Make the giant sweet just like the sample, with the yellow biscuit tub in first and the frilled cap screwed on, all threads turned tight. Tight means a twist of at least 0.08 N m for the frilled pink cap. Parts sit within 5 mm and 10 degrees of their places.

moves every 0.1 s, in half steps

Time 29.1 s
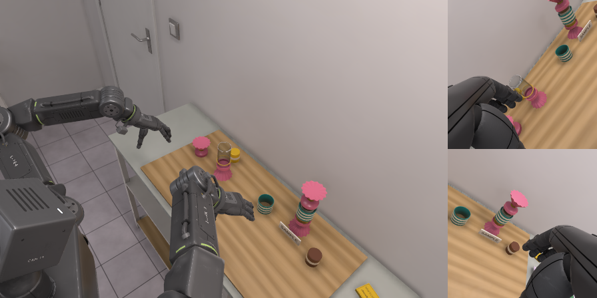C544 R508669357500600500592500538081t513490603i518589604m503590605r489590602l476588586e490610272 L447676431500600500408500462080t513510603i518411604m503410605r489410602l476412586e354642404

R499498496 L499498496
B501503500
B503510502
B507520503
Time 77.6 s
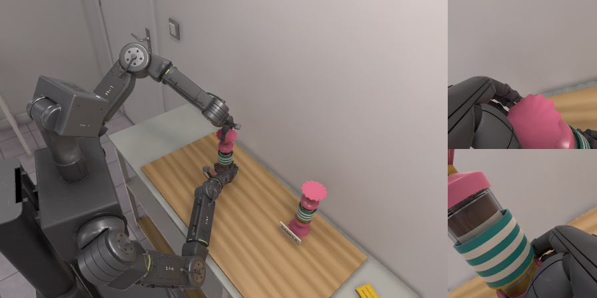C544 R507737467483530594598500518056t513509604i517577607m503576606r489575602l477576591e478731348 L508696467500600500462500408075t512503605i518415605m503417606r490420602l477421590e433623468

L497502497500626500500t500481501i499513502m500504500r500501500e415570609
L498500499500642500500t501482501i499515502l501500500e409592617
L496500501500648498500t502482501l500499500
L497500503500650498500i500516502r500503500
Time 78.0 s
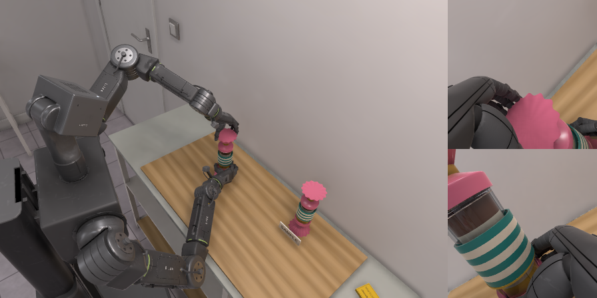C544 R507737467483530594598500518056t513509604i517577607m503577605r489575602l477576591e478731348 L507696467498600500409498458073t512502605i518415605m503418605r489421602l477421590e420634484

L498500500500650498500
L500500500500650498500
L502500500499650496500
L502500501497652497500
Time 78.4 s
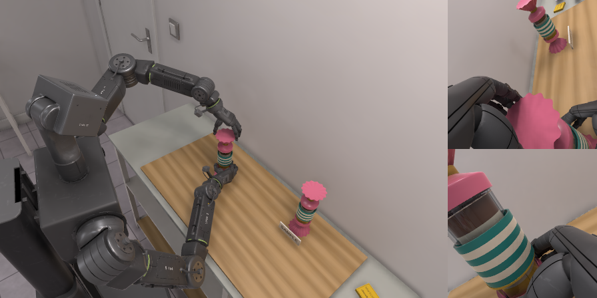C544 R507737467483530594598500518056t513509604i517577607m503577606r489575602l477576591e478731348 L507696467498600502406498535073t512502605i518415605m503418605r489422602l477421590e414646492

L500500500495650497500e566568492
L499500496496636499500
L498498492496616499500e579528469
L498498492496578499500e561514473
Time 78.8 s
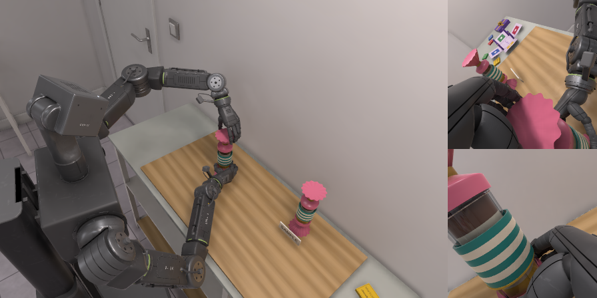C544 R507737467483530594598500518056t513509604i518577608m503576606r489575602l477576591e478731348 L507697468500600501451499587073t512502605i518415605m503418605r489422602l477421590e423655490

hold
L499498494498518500500i499515502r500500501
hold
Lr500501500
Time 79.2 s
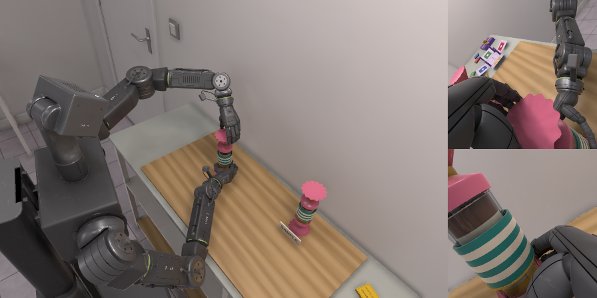C544 R507737467483530594598500518056t513509604i518577608m503576606r489575602l477576591e478731348 L507697467500600500463500593073t512503605i518416605m503419606r489421603l477421590e428655488

hold
Lt501486501i499511502m500501500l500499500
Lt500495501i500504501r500500501l500499500
Lt500501500i500499500m500499500r500499501
Lt500501500i500499500m500498500r500498500l500499500
Lt500501500i500498500m500497500r500497500l500498499
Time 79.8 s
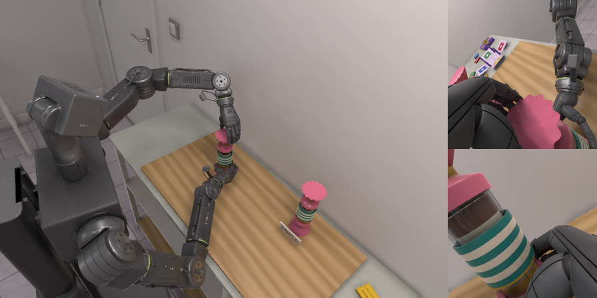C544 R507737467483530594598500518056t513509604i518577608m503576606r489575602l477576591e478731348 L507697467500600500463500593077t512506604i518414604m503417606r489420603l477420590e428655488

Lt501501500i500498500m500497500r500497500l500497499
L498496499500498500500t501504499i500496499m500494500r500492500l500494497
L499488496500494500500t501505499r500492500l500493496
L499480496500484500500i500499500
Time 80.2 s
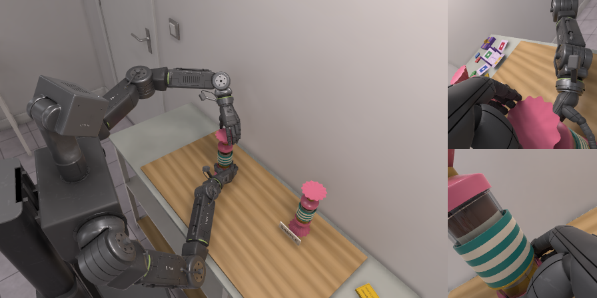C544 R507737467483530594598500518056t513509604i517577608m503577606r489575602l477576591e478731348 L507696467500600500462500592080t512510603i518410604m503411606r489412603l477415587e427655488

L499476494502452500500r500497499
L499478494502418500500
L497484495502390500500t500499500e427456522
L497490495500374498500l499498499e429442513
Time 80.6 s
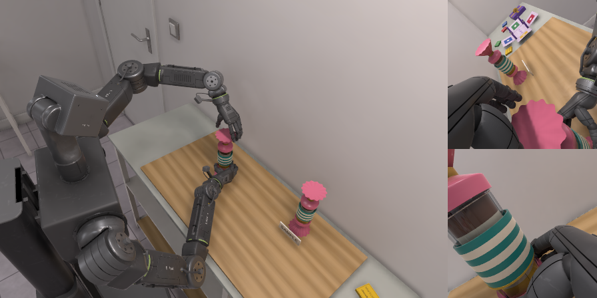C544 R507737467483530594598500518056t513509604i517577608m503577606r489575602l477576591e478731348 L507693467499600501427498569080t512511603i518410604m503411606r489410602l477414587e420651491

L499494494499368496500e444428499
L499496494499366496500
L499496494497366497500e490428476
L499496494497366497500
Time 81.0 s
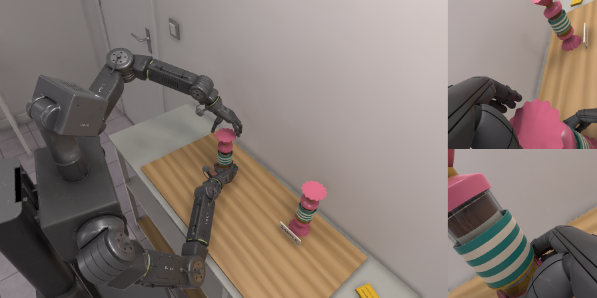C544 R507737467483530594598500518056t513509604i517577608m503577606r489575602l477576591e478731348 L507693467498600500400498504080t512510603i518410604m503411606r489410602l476412586e413640490

L501496496499364496500
L501496498501362498500
L501496498503362497500
L501496498503362497500e587452424
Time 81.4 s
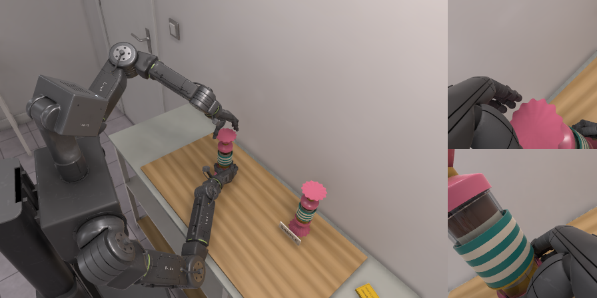C544 R507737467483530594598500518056t513509604i517577608m503577606r489575602l477576591e478731348 L507693467499600499422499437080t512510603i518410604m503411606r489410602l476412586e419631483

L500502498504370499500e590456412
L499508496502380500500e589454400
L499516496502408500500e573468417
L499518496502438500500
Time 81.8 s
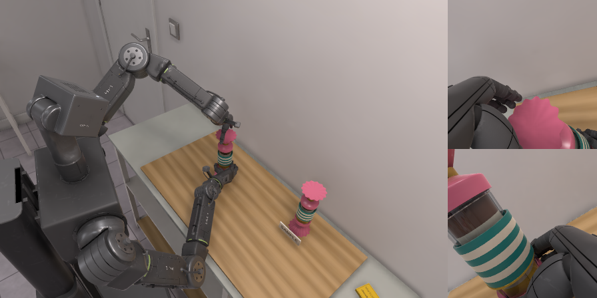C544 R507737467483530594598500518056t513509604i517577608m503577606r489575602l477576591e478731348 L507695467500600499471499404080t512510603i518410604m503411606r489410602l476412586e432624470

L497514497
L498508499502486501500
L498504499
hold
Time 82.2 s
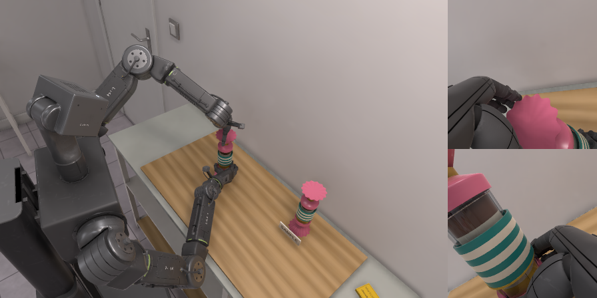C544 R507737467483530594598500518056t513509604i517577608m503577606r489575602l477576591e478731348 L507696467500600500481500402080t512510603i518410604m503411606r489410602l476412586e435623466

Rt500515499i499498500m501490499
hold
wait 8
L498498500t500497501i500501500m500501499r501502500l500501500
Lt500490501i500507501m500506499r501507500l500505503
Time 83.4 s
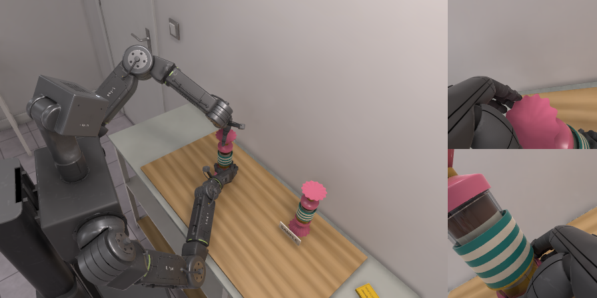C544 R507737467483530594598500518056t513508605i517577607m504576605r489575602l477576591e478731348 L507696467500600500481500402080t512509603i518412604m503412605r489411602l477414587e436624466

L499498502500502500500t500490501i500512501m500511500r500512500l500509504
L498500500500510500500i500508501m500511501r500511500l500505502
L500500500500536500500t500497501i500502501m500501501r500506500l500503501
L500498498500566500500t500489501i500505501l500501501
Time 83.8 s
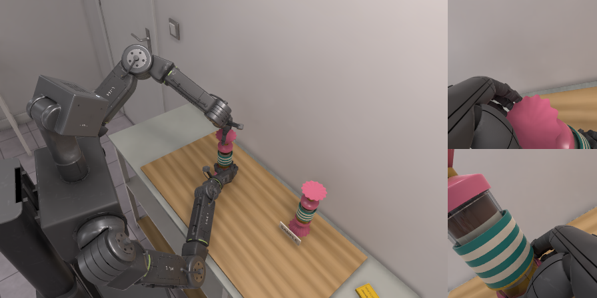C544 R507737467483530594598500518056t513508605i517577607m504576605r489575602l477576591e478731348 L508697467500600500472500404076t513505604i517415605m503418606r490422602l477421590e435624467

L499500496498600500500t500481502i500510502m500502500r500502500e432528576
L497500497498626500500t501476501i500513502m500504500e413570609
L498500499500642498500m500505500r500503500e406592615
L496500501500648498500
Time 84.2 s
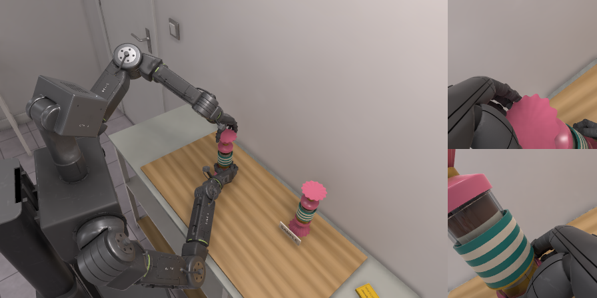C544 R507737467483530594598500518056t513508605i517577607m504576605r489575602l477576591e478731348 L507697467498600499420498441073t512502604i518415605m503418606r489422602l477422591e423631480

L497500503500650498500i500514502
L498500500500650498500
L500500500499650496500
L502500500497650497500
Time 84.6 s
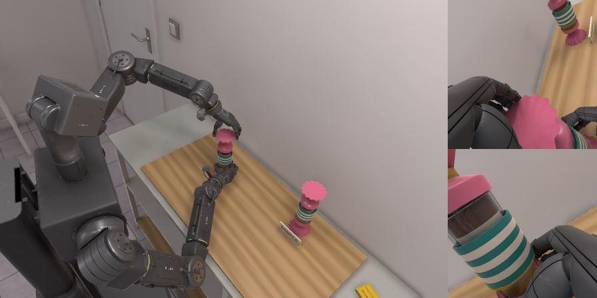C544 R507737467483530594598500518056t513508605i517577607m504576605r489575602l477576591e478731348 L507697467498600501401498516073t513502604i518415605m503418606r489422602l477422591e414643491

L500500502497652497500
L502500500495650497500e566564490
L501500496495636497500
L501498494495616497500t499479500
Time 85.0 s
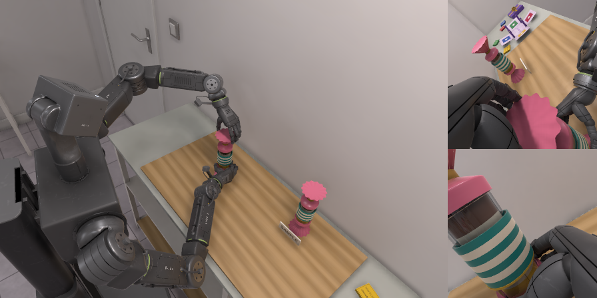C544 R507737467483530594598500518056t513508605i517577608m504576605r489575602l477576591e478731348 L507697468499600501440499580073t513502604i518415605m503419606r489422602l477422591e420654491

L500498492496578499500
L499498494498544499500
hold
hold
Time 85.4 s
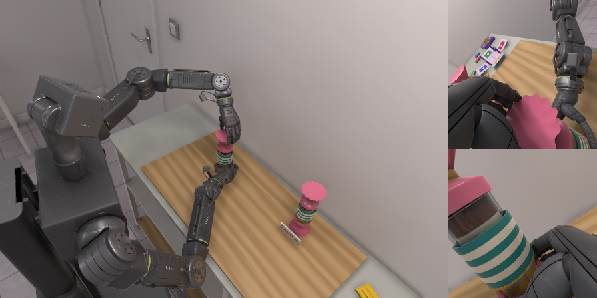C544 R507737467483530594598500518056t513508605i517577608m504576605r489575602l477576591e478731348 L507697468500600500462500593073t513503604i518416605m503419606r489422602l477422591e427657488

hold
Ri501499500m499491499
hold
hold
hold
L499498494
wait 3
Lt499484501i499510502m500502500
Lt500495501i500503501m500501500r500501500
Lt500501500i500499500m500499500r500499500
Lt500501500i500499500r500498500l500499499
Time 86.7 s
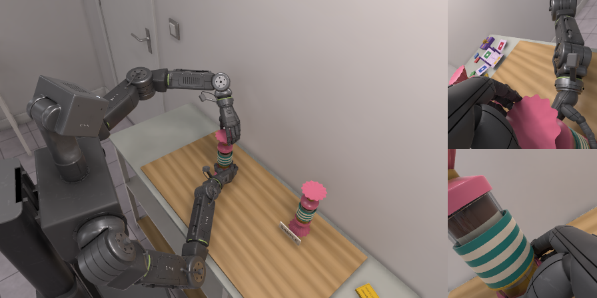C544 R507737467483530594598500518056t513508605i517577608m503576605r489575602l477576591e478731348 L507697467500600500463500593075t512505604i518415605m503419606r489422602l477422591e427657488

L499496496500500500500t500501500i500498500m500497500r500497500l500498499
L499494496t500501500i500498500m500497500r500497500l500497499e505494497
L499486496500494500500t500505499i500496499m500494500r500493500l500494497e501486498
L499480496500484500500t501506499m500495500r500490500l500492496
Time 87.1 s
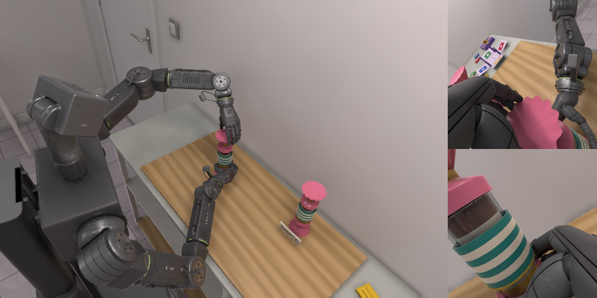C544 R507737467483530594598500518056t513508605i517577608m503576605r489575602l477576591e478731348 L507696467500600500462500593080t512508603i518412604m503415606r489418602l476418589e427656488

L499476496500452500500
L499480496500418500500t500501500i500499500m500498499
L499484496500388500500i500501500e429458521
L497490497500374500500t500498501e431442513
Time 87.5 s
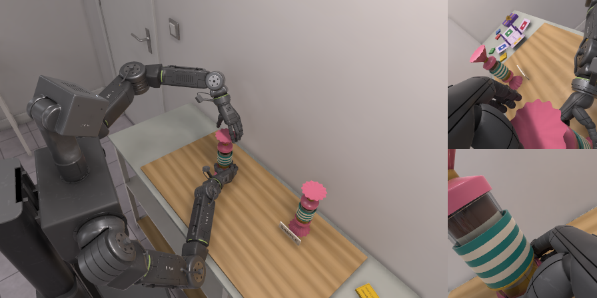C544 R507737467483530594598500518056t513508605i517577608m503576605r489575602l477576591e478731348 L508694467499600501433499574080t513512603i518410604m503411605r489410602l476412586e420652491

L497494495500368498500e444426499
L498496492499366496500
L498496492499364496500e488428476
L499496494499364496500e515438468
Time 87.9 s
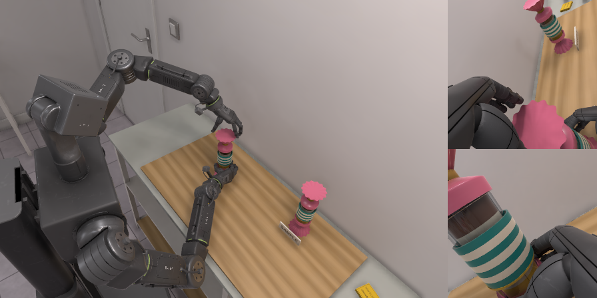C544 R507737467483530594598500518056t513508605i517577608m503576605r489575602l477576591e478731348 L507693467498600501401498513080t513511603i517415605m503410605r489410602l476412586e413640490

L499496496499364496500
L501496498501362496500e559446447
L503496497501362498500
L502496500503362497500e588448419
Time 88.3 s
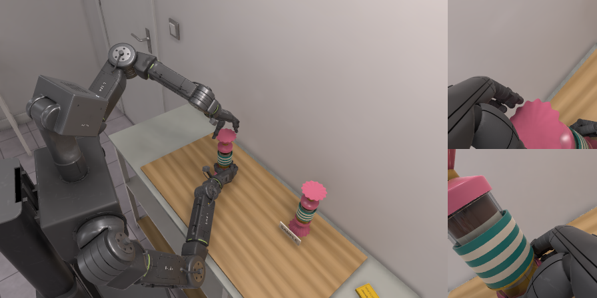C544 R507737467483530594598500518056t513508605i517577608m503576605r489575602l477576591e478731348 L507693466499600499417499444080t513511603i517415605m503410605r489410602l476412586e420632483

L501502498504368499500e592454412
L500510498504380499500e589452400
L499516496502408500500e573468417
L497520497502438501500
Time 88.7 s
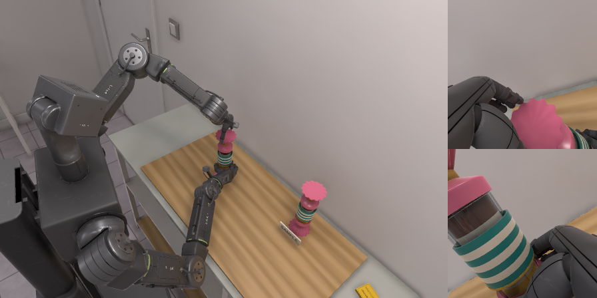C544 R507737467483530594598500518056t513508605i517577608m503576605r489575602l477576591e478731348 L508695467500600499468500405080t513511603i517415605m503410605r489410602l476412586e432624470

hold
Li500496499
L498504499500494500500
Li500497499
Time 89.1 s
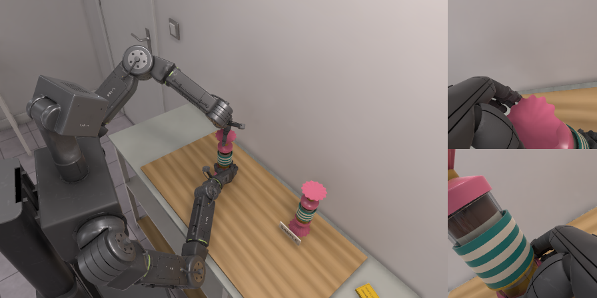C544 R507737467483530594598500518056t513508605i517577608m503576605r489575602l477576591e478731348 L507697467500600500482500402080t513510603i518411604m503410605r489410602l476412586e436624466

hold
Li500499500
Li500501500
hold
Rt501516498i500499500m500491499
L498500499
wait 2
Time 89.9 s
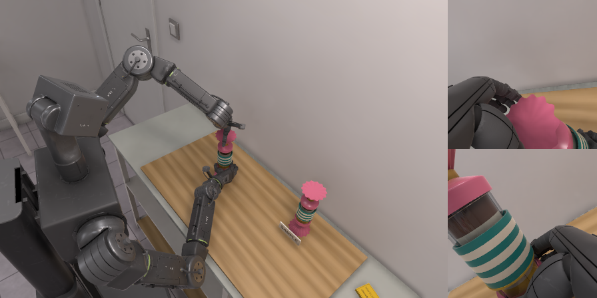C544 R507737467483530594598500518056t513508605i517577608m503576605r489575602l477576591e478731348 L507697467500600500482500402080t513510603i518411604m503410605r489410602l476412586e436624466

hold
L498498500t500498500i500507501m500504500r500503500l500502501
L499498502500502500500t500492501i500509501m500509500r500509500l500506503
L499500502500504500500t500491501i500507501m500513500r500513500l500508504
L498500500500510500500t500496501i500500501m500506501r500506500
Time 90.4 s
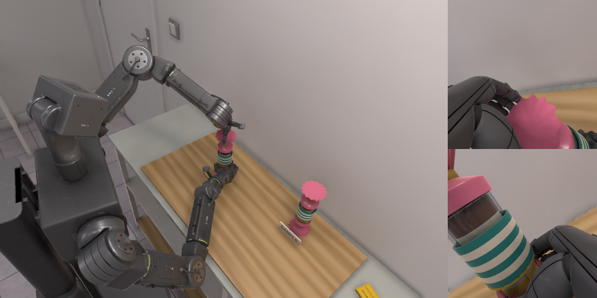C544 R507737467483530594598500518056t513508605i517577608m503576605r489575602l477576591e478731348 L507697467500600500481500402075t513506604i518416605m503420605r489421602l476418589e436624466

L498498499500536500500t499498501m500501500r500505500l500505503
L498498499500566500500t499489502i500508501m500501500r500504500l500504502
L500500498500602500500t500482502i499513501m500503500e434528576
L497500497500626500500t500476501i499515501m500505500e415570607
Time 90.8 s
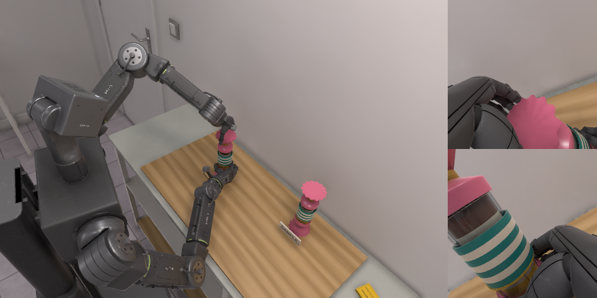C544 R507737467483530594598500518056t513508605i517577608m503576605r489575602l477576591e478731348 L508697467499600499448499414074t513505604i518417605m503420605r489423602l476423591e430625472

L498500499500642500500i499513501r501503500
L496500501500648498500m501505500
L499498502500652498500r501504500
L498498500499652496500t500479501i500514502
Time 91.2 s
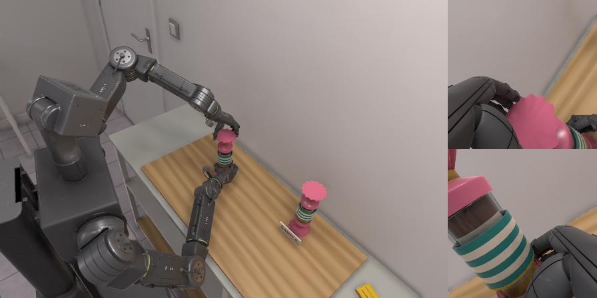C544 R507737467483530594598500518056t513508605i517577608m503576605r489575602l477576591e478731348 L507697467497600500403497476072t513504604i518417605m503420605r489423602l476423591e417637487

L500498500499652496500
L500498502499650494500
L500498502497652495500
L500498500497650497500e564566493
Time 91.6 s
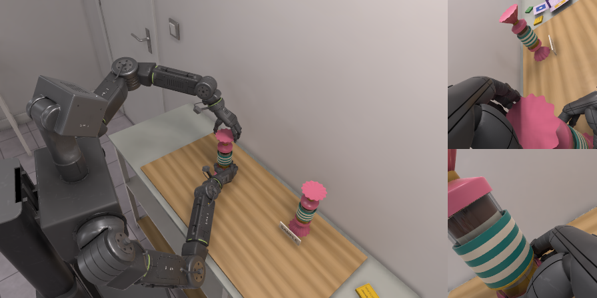C544 R507737467483530594598500518056t513508605i517577608m503576605r489575602l477576591e478731348 L507697468498600502415497553072t513504604i519417605m504420605r489423602l476423591e415650492

L501498496495638497500
L501498494495616497500e583530470
L500498492495578497500
L499498494498544499500
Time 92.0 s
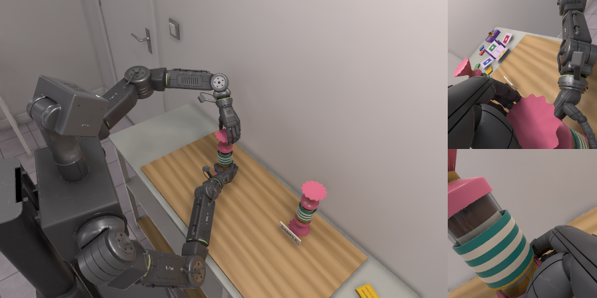C544 R507737467483530594598500518056t513508605i517577608m503576605r489575602l477576591e478731348 L507698468500600500459500591072t513504604i519417605m504421605r489424602l476423591e426656489

hold
hold
hold
hold
Lt500484501i499510501m500503500r500503500
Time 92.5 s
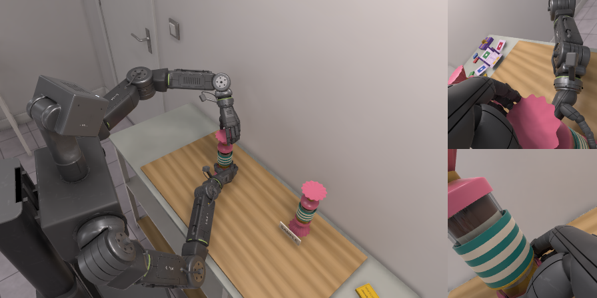C544 R507737467483530594598500518056t513508605i517577608m503576605r489575602l477576591e478731348 L507698467500600500463500593073t513505604i519417605m504421605r489424602l476423591e428656488

Lt500495501i500503501m500501500r500501500
Lt500501500i500499500m500499500r500499500
Lt500501500i500498500m500498500r500498500l500499499
Lt500501500i500498500m500498500r500497500l500498499
L500496498500498500500t500501500i500498500m500497500r500497500l500497499
L499488496500492500500t500504500i500496500m500493500r500493500l499492497
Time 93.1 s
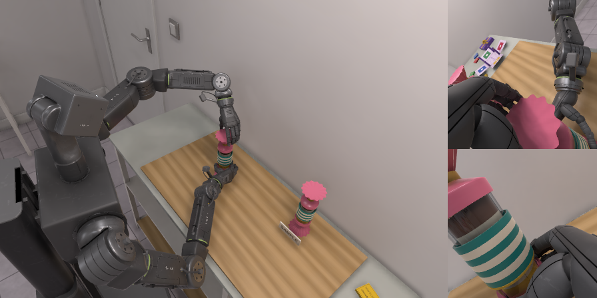C544 R507737467483530594598500518056t513508605i517577608m503576605r489575602l477576591e478731348 L507697467500600500463500593080t513508604i519413605m503417606r489420602l477423591e428656488

L499480496500482500500t500504499i499496499m500491499r500489500l499488494
L499476494500452500500i499498500m500494500
L498478492500418500500e441466520
L498486492500388500500t499500500l500497498e427456522
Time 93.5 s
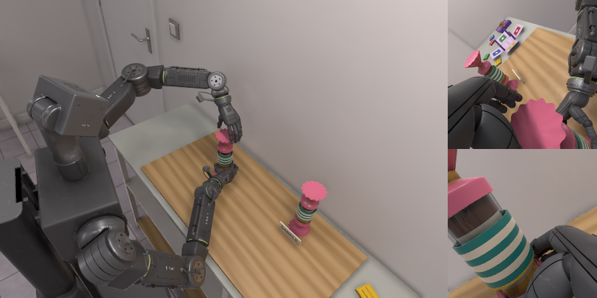C544 R507737467483530594598500518056t513508605i517577608m503576605r489575602l477576591e478731348 L508694467499600501439499579080t513511603i518411604m503410605r489410602l476414587e423654490

L496490493500372498500e429438513
L497494495500364498500e444428499
L499496494499362496500
L499496494499362496500e491424473
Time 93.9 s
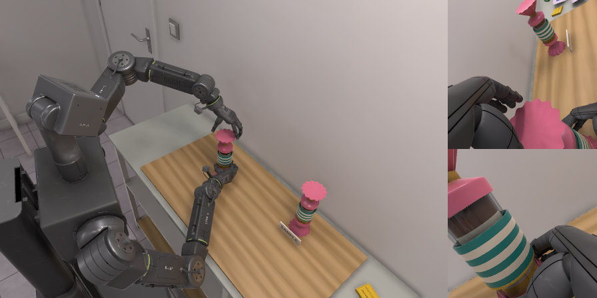C544 R507737467483530594598500518056t513509605i517577608m503576605r489575602l477576591e478731348 L507694467498600501402498520080t512511603i518412605m503410606r489410602l477415587e414643491

L501496494499362496500
L501496496499360496500
L501496498501358496500
L501496498503358497500e580450431
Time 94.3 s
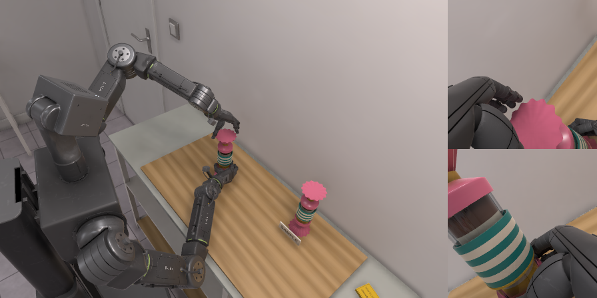C544 R507737467483530594598500518056t513509605i517577608m503576605r489575602l477576591e478731348 L507694466499600499414498449080t512511603i518412605m503410606r489410602l477415587e417633485

L501496498504358499500e592454420
L500502498504366499500e596452405
L499508496502378500500e591452392
L499516496504408501500e574462404
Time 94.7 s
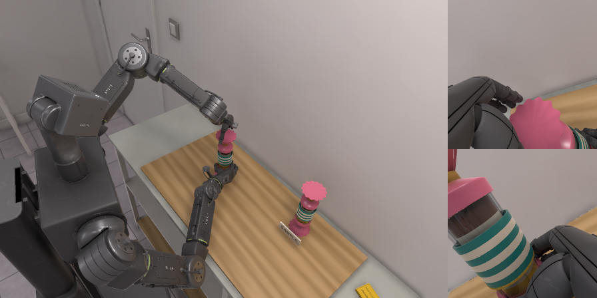C544 R507737467483530594598500518056t513509605i517577608m503576605r489575602l477576591e478731348 L507695467500600499467499406080t512511603i518412605m503410606r489410602l477415587e430625472

L499518496502438501500e555480429
L497514497502466501500e533492459
hold
hold
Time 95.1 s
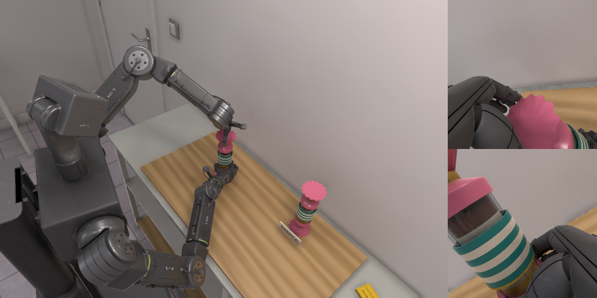C544 R507737467483530594598500518056t513509605i517577608m503576605r489575602l477576591e478731348 L507697467500600500487500401080t512511603i518411604m503410606r489410602l477415587e437622463

hold
hold
L500500500t500497501m500503500r500503500l500503502
L500500502500502500500t500491502m500509500r500509500l500505503
L500500502500504500500t500488501i499500500m500512500r500512500
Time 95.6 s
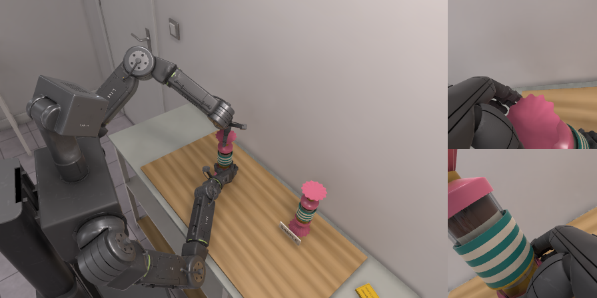C544 R507737467483530594598500518056t513509605i517577608m503576605r489575602l477576591e478731348 L507697467500600500487500401080t512508604i518411604m503414606r489414602l477417589e437622463

L500500500500510500500t500493501m500511500r500506500l500504502
L498500499500534500500t500497501i500504501m500498500r501500500l500498499
L498500499500566500500t500490502i500508502m500498500
L497500497500602500500t500481502i500509502m500501500r500499500e430532587
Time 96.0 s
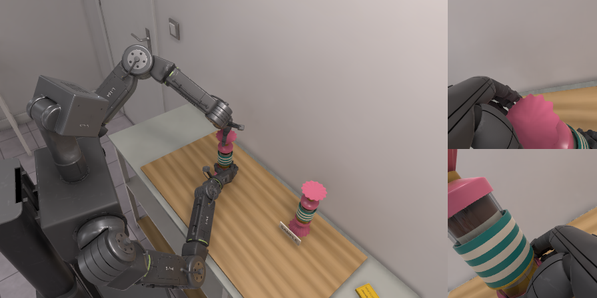C544 R507737467483530594598500518056t513509605i517577608m503576605r489575602l477576591e478731348 L508698467499600500473500404077t512505605i518413605m503417606r490419602l477420590e435622465

L497500497498630500500t500479502i500508502m500503500e411574624
L498500499500646498500t501479501i500510503m500505500r500502500l499500500e401606635
L499498502500652498500t501481501i500512503
L497500505499654496500i499514503m500506500r500503500
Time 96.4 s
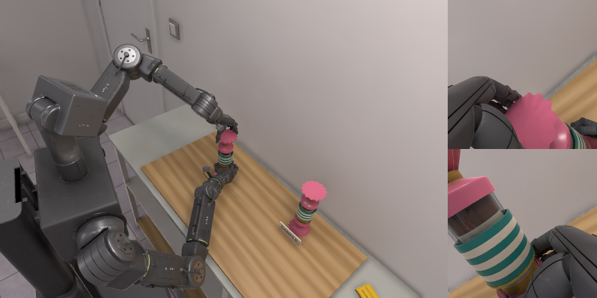C544 R507737467483530594598500518056t513509604i517578607m503577605r489575602l477576591e478731348 L507698466498600499416498445074t512501605i518411604m503417605r489419602l477421590e421634484

Rt499515499i499498500m501490499 L499500502500654498500
L500500502499656496500
L500500502499652496500
L502500501497638495500
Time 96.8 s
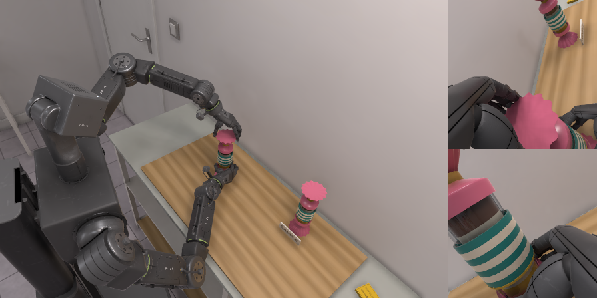C544 R507737467483530594598500518056t513509605i517577607m504576605r489575602l477576591e479731348 L507698467498600501403497524074t512502605i517413605m503418605r489420602l477421590e414647492

L502500500497620495500e541560500
L501498496495598497500
L499498494498584499500
L499498494498570499500t498481501i500512503r501502500e547514482
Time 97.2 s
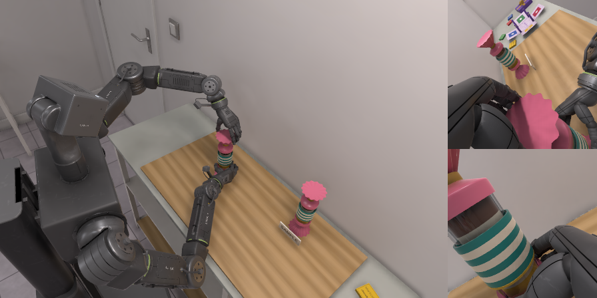C544 R507737467483530594598500518056t513509605i517577607m504576605r489575602l477576591e478731348 L507698468500600501432499573074t514502605i517413605m503419605r489421602l477421590e420654491

L499498494498562499500
L499498496498552500500t496481501r501501500
L499498494498544500500m502503500
L499500494500530500500t494481500i501512503
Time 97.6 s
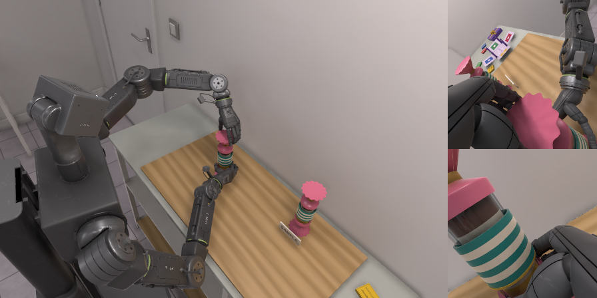C544 R507737467483530594598500517056t513508605i516577607m504576605r489575602l477576591e478731348 L508698467500600500456500590074t515502605i516412605m502419605r489421602l477421590e426656489

hold
L499498496t493482500i501513503m501504500
hold
R499498496t498516498i501499500m500493500 L499498496500504500500t492483500
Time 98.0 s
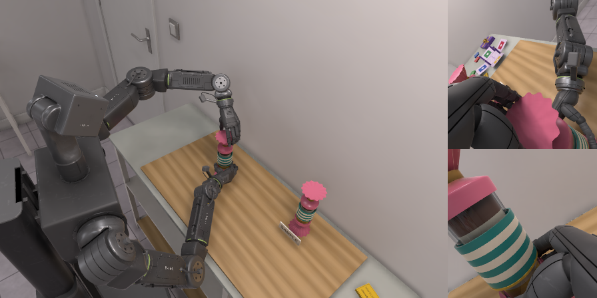C544 R507737467484530594598500517055t513508605i516577607m504575605r489575602l477576591e478731348 L508698467500600500462500593073t515501605i517412605m503418605r489421602l477421590e427656488

hold
hold
Rt498512499i501499500m500494500 Lt494487500i501510502m501503500l500499500
Rt499504500i501500500m500498500 Lt498496500i500503501m500501500
Rt500499500i500501500m500501500r500501500 Lt501500500i500499500m500499500r500499500
